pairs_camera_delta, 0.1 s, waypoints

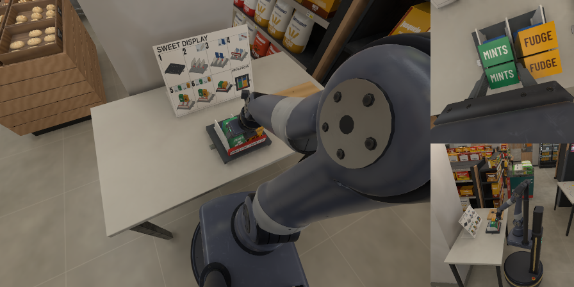R 82 -40 659, -14 22 97, 91 -36 22, 62. Base. Head -9 58. Camera 1505, 0 -52 -85

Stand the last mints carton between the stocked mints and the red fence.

position x=+1 y=+0 z=+0 rotation rx=+0.3 ry=-0.2 rz=+0.7 grip=+4 | base forward=+0 left=+0 turn_left=+0.0 | head pan=-0.1 tilt=-0.1
